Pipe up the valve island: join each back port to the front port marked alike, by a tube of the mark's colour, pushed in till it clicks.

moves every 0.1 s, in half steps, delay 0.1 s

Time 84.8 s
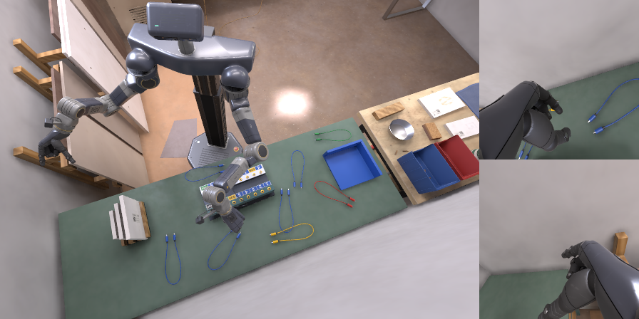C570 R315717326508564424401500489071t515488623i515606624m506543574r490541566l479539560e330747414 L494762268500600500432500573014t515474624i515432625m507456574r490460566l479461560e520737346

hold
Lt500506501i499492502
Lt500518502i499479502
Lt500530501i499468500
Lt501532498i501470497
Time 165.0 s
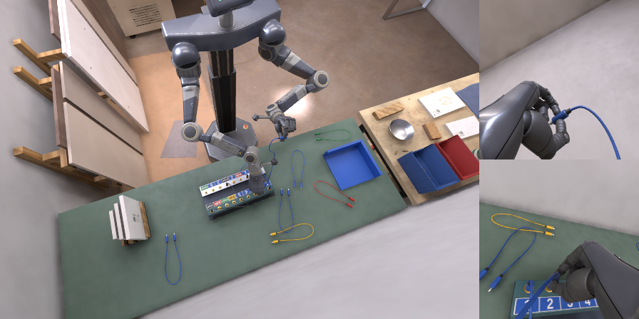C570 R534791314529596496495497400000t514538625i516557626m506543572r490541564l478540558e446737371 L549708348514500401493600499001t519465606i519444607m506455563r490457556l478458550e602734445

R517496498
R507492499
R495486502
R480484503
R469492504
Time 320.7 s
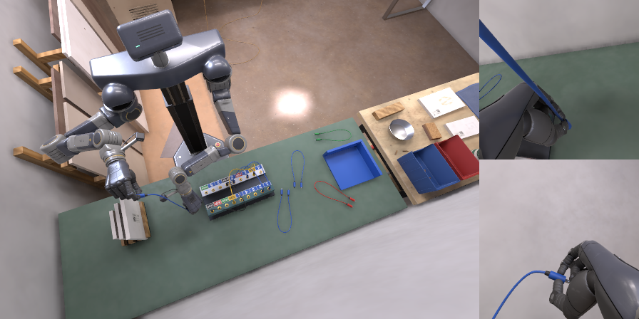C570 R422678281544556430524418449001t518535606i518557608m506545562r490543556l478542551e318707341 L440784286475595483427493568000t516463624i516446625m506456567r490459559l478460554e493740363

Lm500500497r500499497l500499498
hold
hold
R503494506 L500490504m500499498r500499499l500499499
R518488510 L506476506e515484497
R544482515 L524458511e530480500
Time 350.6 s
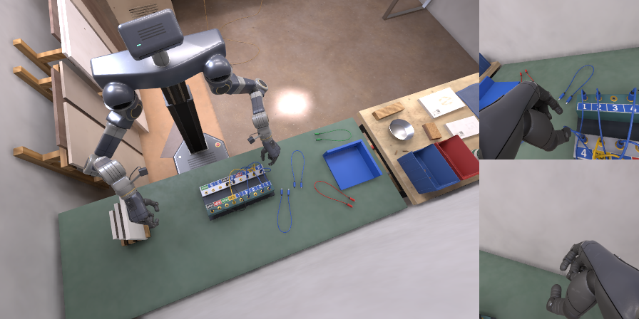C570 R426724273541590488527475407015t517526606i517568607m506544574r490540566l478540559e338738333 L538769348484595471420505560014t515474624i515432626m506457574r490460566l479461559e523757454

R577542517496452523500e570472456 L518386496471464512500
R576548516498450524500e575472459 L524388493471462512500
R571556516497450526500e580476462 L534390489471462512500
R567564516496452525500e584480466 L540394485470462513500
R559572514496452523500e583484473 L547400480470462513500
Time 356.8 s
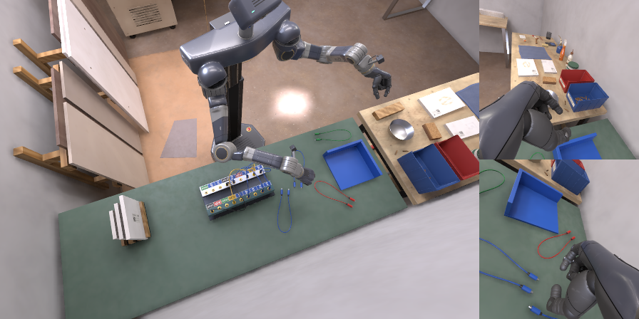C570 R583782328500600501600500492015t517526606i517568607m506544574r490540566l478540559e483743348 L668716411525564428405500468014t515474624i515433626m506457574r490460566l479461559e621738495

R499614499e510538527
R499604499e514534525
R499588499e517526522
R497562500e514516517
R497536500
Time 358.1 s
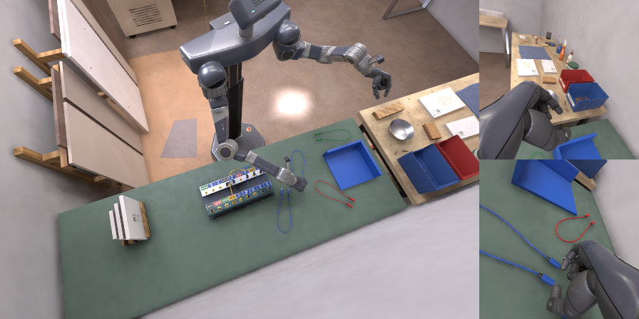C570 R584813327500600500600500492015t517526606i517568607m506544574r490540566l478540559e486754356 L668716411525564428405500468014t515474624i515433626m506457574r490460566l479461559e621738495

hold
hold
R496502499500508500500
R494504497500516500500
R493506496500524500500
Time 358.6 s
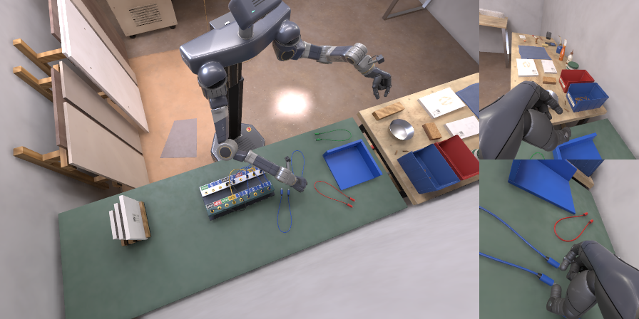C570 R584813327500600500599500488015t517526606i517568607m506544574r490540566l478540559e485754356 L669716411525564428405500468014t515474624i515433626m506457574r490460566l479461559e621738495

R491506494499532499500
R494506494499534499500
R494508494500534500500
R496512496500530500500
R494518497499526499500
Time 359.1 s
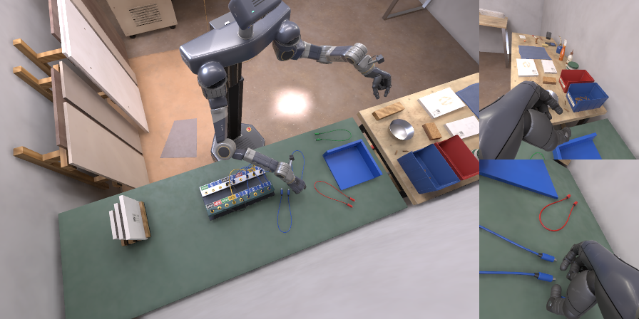C570 R583815325500600500591500459015t517526606i517568607m506544574r490540566l478540559e483757358 L668716411525564428405500468014t515474624i515433626m506457574r490460566l479461559e621738495

R496526499499516499500e509504506
R497530500
R499526501
R500518506
R501508507
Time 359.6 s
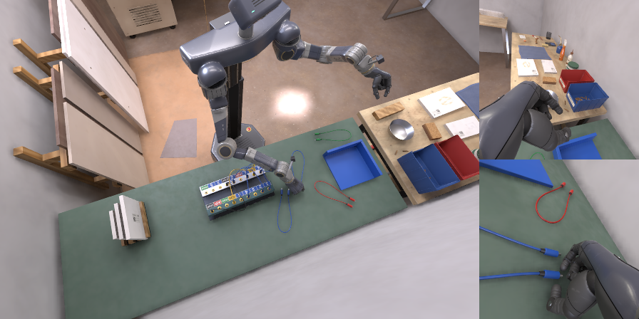C570 R583822325500600499587499451015t517526606i517568607m506544574r490540566l478540559e485759360 L668716411525564428405500468014t515474624i515433626m506457574r490460566l479461559e621738495

R501502507
R500498506
R497498503
hold
hold
R499504504500484500500t500504500i500496501
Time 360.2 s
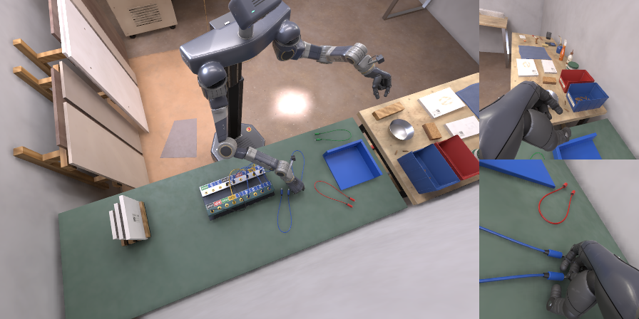C570 R584822326500600499587499451015t517526606i517568607m506544574r490540566l478540559e485759361 L668716411525564428405500468014t515474624i515433626m506457574r490460566l479461559e621738495

R501508507500468500500t500505500
R500504503500462500500i500495500
R497504503501462501500i500495500
R497504503500462500500i501495500 L497500500
R497504503500464500500t500501500
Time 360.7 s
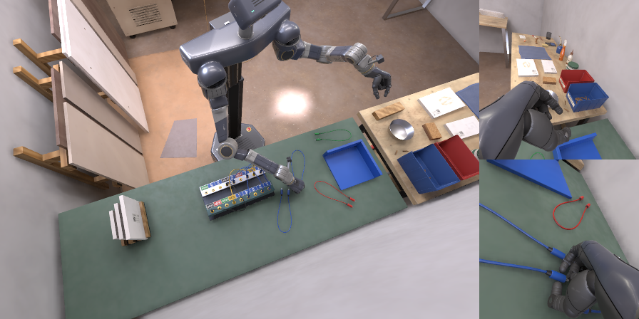C570 R584823327500600500597500475007t518531606i518563607m506544574r490540566l478540559e486757359 L668716412525564428405500468014t515474624i515433626m506457574r490460566l479461559e621738495

R496504501500476500500t500502500i501496501
Rt500503500i500496501
Rt500504500i500496500
Rt500502499i500498499
Rt501508495i502492495m500500497r500500498l501500498
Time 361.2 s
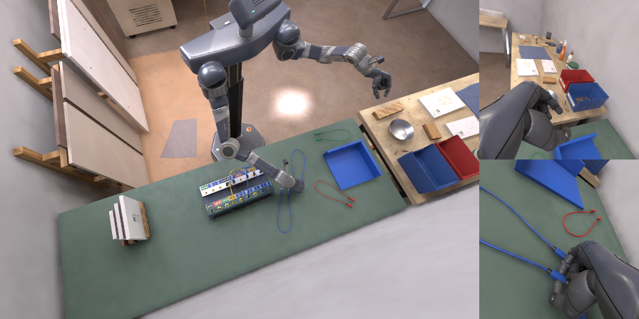C570 R585823327501600499600499493003t518533607i518558608m506544574r490540566l478540559e488756359 L669716412525564428405500468014t515474624i515433626m506457574r490460566l479461559e621738495

Rt502514492i503487492r500500497
Rt502515491i503486491m500500497l501500497
Rt502516491i503485491m500500497r500500497
R496502501t502517490i503484490m500500497r500500497l501500498
Rt502518490i504482489m500500497l500500498
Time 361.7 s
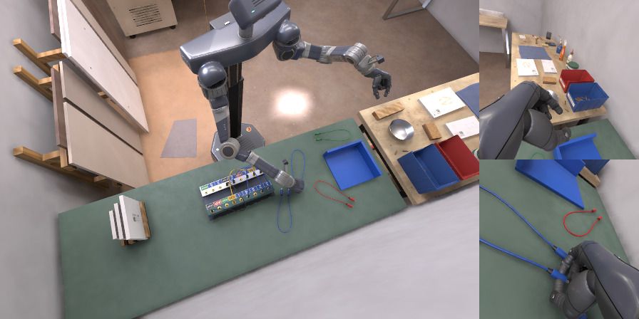C570 R584823327501600499600499492000t518536605i519557606m507544571r490540563l479540556e488756359 L669716412525564428405500468014t515474624i515433626m506457574r490460566l479461559e621738495

Rm500500497r500500497l500500498
Rm500500497l500500498
Rt503518490m500500497r500501497l500501498
hold
R494500500m500500497l500501498
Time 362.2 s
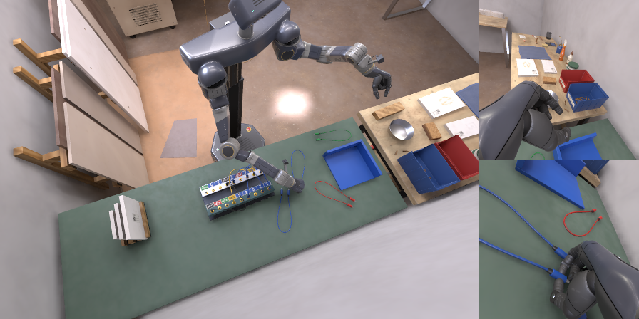C570 R584823327501600499600499492000t517536605i519557607m507544566r490540559l479540553e488756359 L668716412525564428405500468014t515474624i515433626m506457574r490460566l479461559e621738495

R494490500501502501500m500501498r499501498
R496474501503504500500
R497444500504510499500
R497420500508520497500m500500499r500502499l500501499e483478478
R496402501516532496500
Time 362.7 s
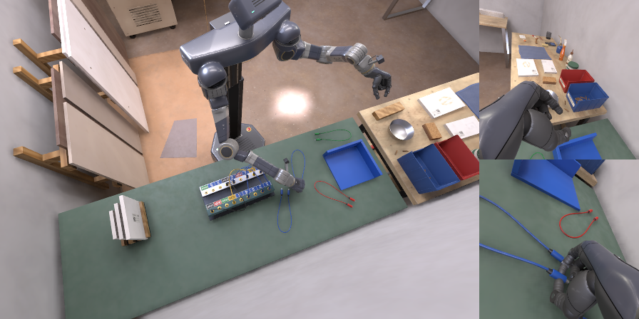C570 R584815327501600502599499486000t518536605i519557607m507545563r490541556l478541551e484754356 L669716411525564428405500468014t515474624i515433626m506457574r490460566l479461559e621738495

R494392503520540494500
R493384501521544490500
R493382501522544486500e481482485
R492380503521542481500e483484486
R493380504517538477500e487488490
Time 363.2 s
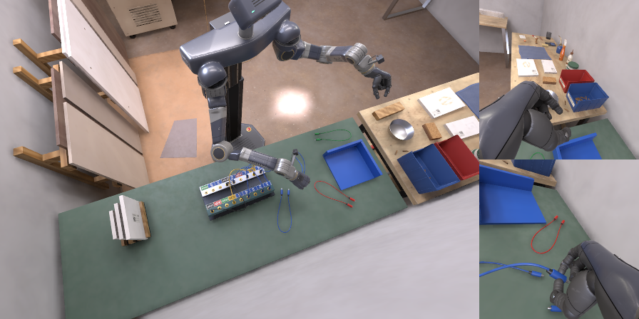C570 R584783328515597518586496450000t518536605i519557607m507545562r490543556l478542551e477750351 L669716412525564428405500468014t515474624i515433626m506457574r490460566l479461559e621738495

R492380506512536473500e487490493
R490380504508532472500
R489380506501528470500
R489380509493524470500
R489382509486522469500e503488491
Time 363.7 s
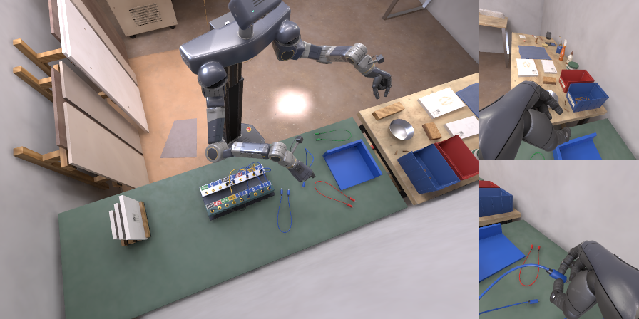C570 R583753329542589516566482427000t518536605i519557607m507545562r490543556l478542551e473749351 L668716412525564428405500468014t515474624i515433626m506457574r490460566l479461559e621738495

R487382510479520471500e507484490
R486382511470516473500e514480489
R486382511463514478500e520472486
R485384513457514483500e524462481
R482386516452514489500e524452479
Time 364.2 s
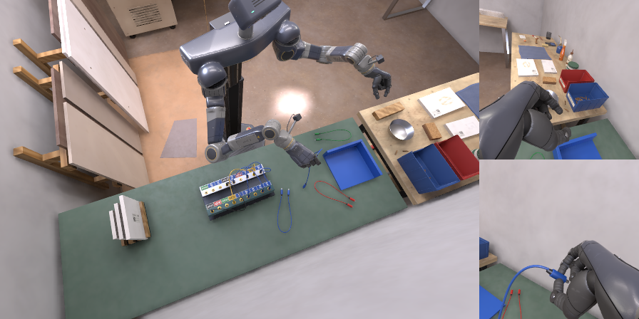C570 R581719331564575487544449426000t518536605i519557607m507545562r490543556l478542551e474744348 L668716412525564428405500468014t515474624i515433626m506457574r490460566l479461559e621738495

R480392517450512496500e524442476
R479398519453510502500e521434476
R478408517460508506500e520432480
R479422516470506505500e515436484
R482444513483504503500
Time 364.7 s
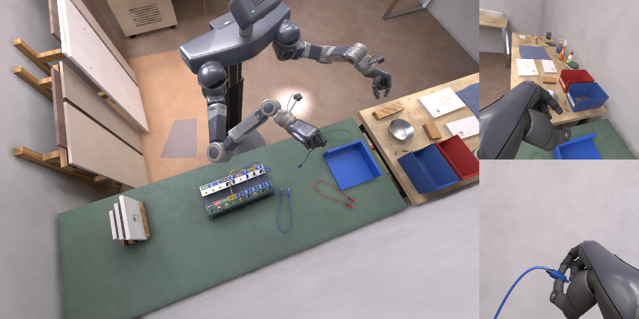C570 R576687334562559448536420453000t518536605i519557607m507545562r490543556l478542551e479725341 L669716412525564428405500468014t515474624i515433626m506457574r490460566l479461559e621738495

R486466509492502503500
R492486503
R494496500
R496500499i504481488
hold
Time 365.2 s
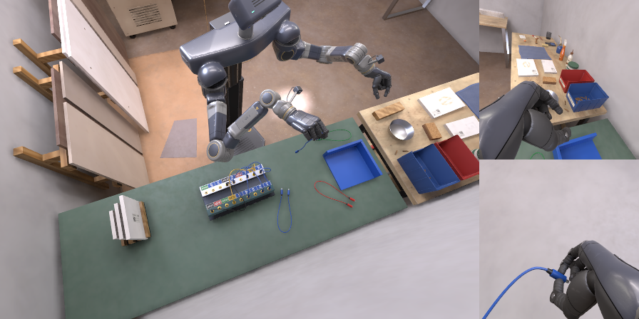C570 R574680336561556444537417457000t518536605i519557607m507545562r490543556l478542551e479721340 L669716412525564428405500468014t515474624i515433626m506457574r490460566l479461559e621738495

hold
hold
hold
R494502500
hold
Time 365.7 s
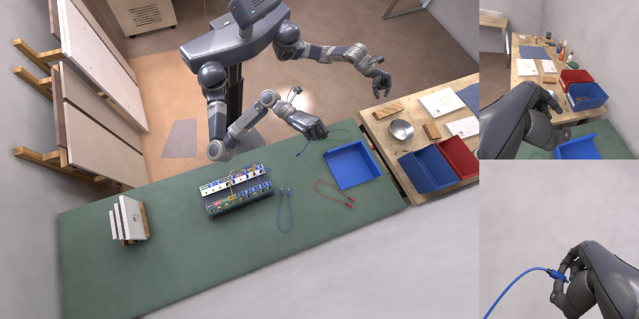C570 R574680336561556444537418457000t517536605i519556607m507545562r490543556l478542551e479721340 L669716412525564428405500468014t515474624i515433626m506457574r490460566l479461559e621738495

hold
hold
hold
hold
hold
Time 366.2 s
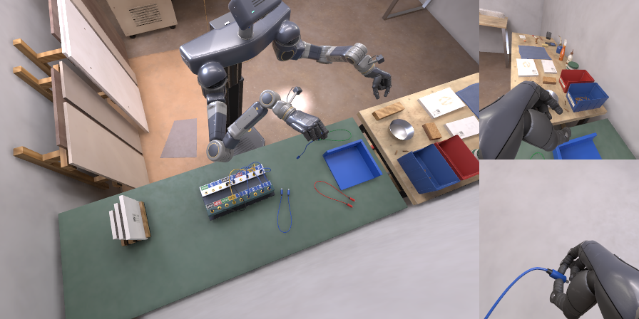C570 R574681336561556444537418457000t517536605i519556607m507545562r490543556l478542551e479722340 L669716412525564428405500468014t515474624i515433626m506457574r490460566l479461559e621738495

hold
hold
hold
hold
hold
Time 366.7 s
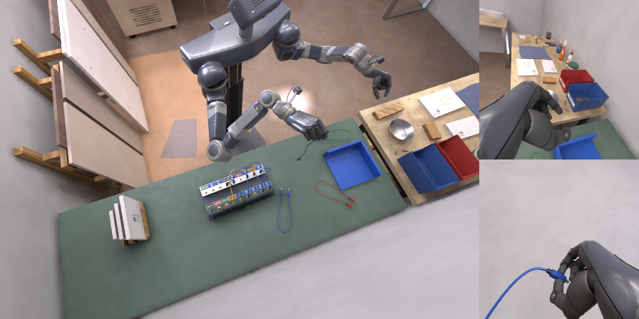C570 R574681336561556444537418457000t517536605i519556607m507545562r490543556l478542551e479722340 L669716412525564428405500468014t515474624i515433626m506457574r490460566l479461559e621738495

hold
Rt503518490i504481486 B499497497
B494487485
B488473469
B482461455
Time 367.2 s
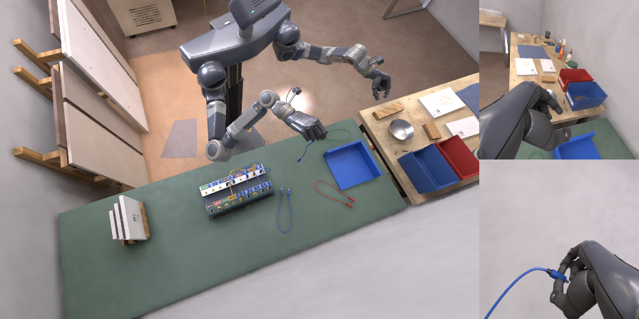C570 R571681334559557443536418457000t517536605i519556607m507545562r490543556l478542551e474722340 L667717409523564427405500469014t515474624i515433626m506457574r490460566l479461559e620738492

B478454446
B476452443
B478455447
B482463457
B488475471
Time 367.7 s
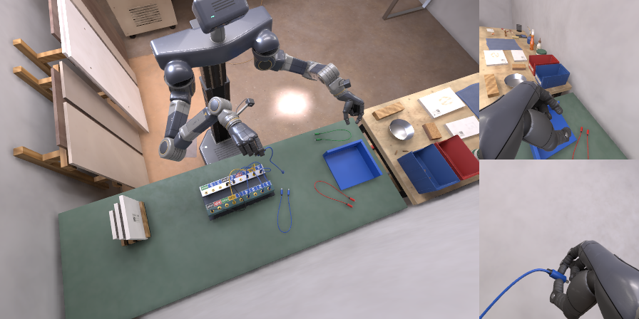C570 R514681318548556432526417450000t517536605i519556607m507545562r490543556l478542551e424722344 L623715372509565424401501489014t515474624i515433626m506457574r490460566l479461559e597738465

B495490487
hold
hold
hold
hold
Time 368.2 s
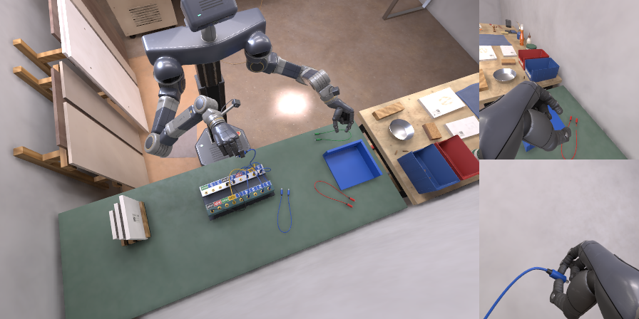C570 R504681318544557430525418449000t517536605i519556607m507545562r490543556l478542551e413721347 L615717366505565424400500494014t515474624i515433626m506457574r490460566l479461559e590738459

hold
hold
hold
hold
hold
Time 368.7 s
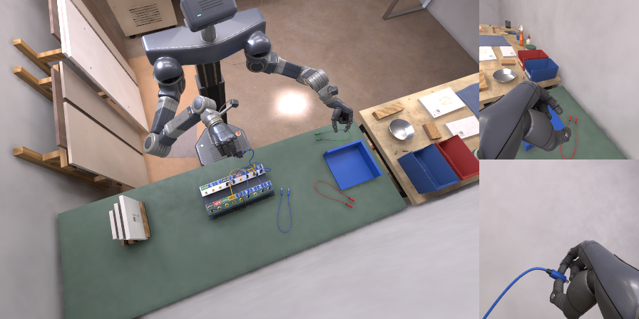C570 R502681317544556430524418449000t517536605i519556607m507545562r490543556l478542551e412722347 L613716365505564424400500494014t515474624i515433626m506457574r490460566l479461559e590738459

hold
hold
hold
hold
hold
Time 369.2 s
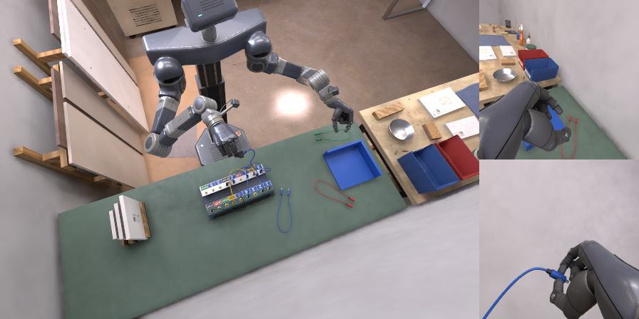C570 R502681317544556430524417449000t517536605i519556607m507545562r490543556l478542551e412722347 L613716365505564424400500494014t515474624i515433626m506457574r490460566l479461559e590738459

hold
L483502497
L465504492503502499500
L441510483505508498500
L420516476509512496500e501498478
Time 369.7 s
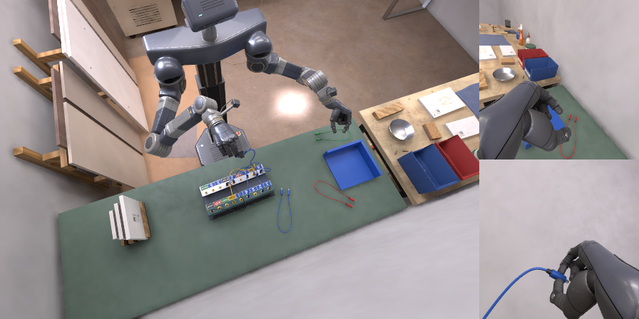C570 R502681317544556430524418449000t517536605i519556607m507545562r490543556l478542551e412722347 L609717364504565425400501495014t515474624i515433626m506457574r490460566l479461559e590738456

L400524470513516493500e501492469
L389530466517522494500e501490457
L384536465519524495500e497490448
L385538464519524495500e494490444
L387542465520526493500e491490442
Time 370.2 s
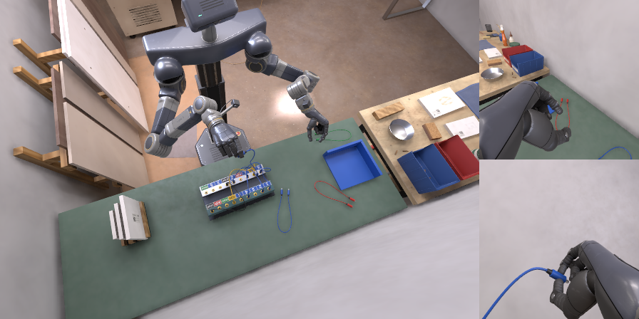C570 R502681317544556430524418449000t517536605i519556607m507545562r490543556l478542551e412722347 L583725356496574433401505512014t515474624i515433626m506457574r490460566l479461559e590736446

L389548466520526493500e486494439
L392552468519524495500e479496438
L395556467519524495500e476500441
L399564467520526493500e471506445
L403572469520526493500e468514450
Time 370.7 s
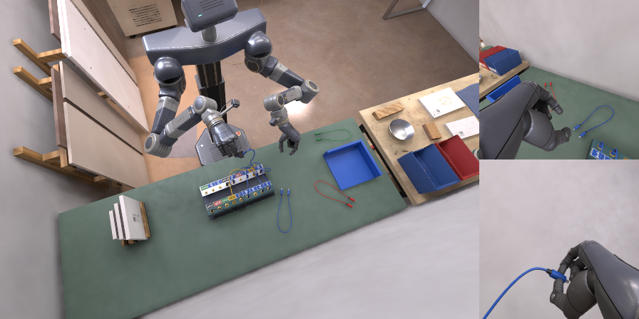C570 R502681317544556430524418449000t517536605i519556607m507545562r490543556l478542551e412722347 L553739347487586451407507536014t515474624i515433626m506457574r490460566l479461559e585733427

L410578473519524495500e467516456
L418586475519524495500e469518465
L430596477519524495500e471522477
L442602481517522494500e474526485
L457598487515518494500e480528496
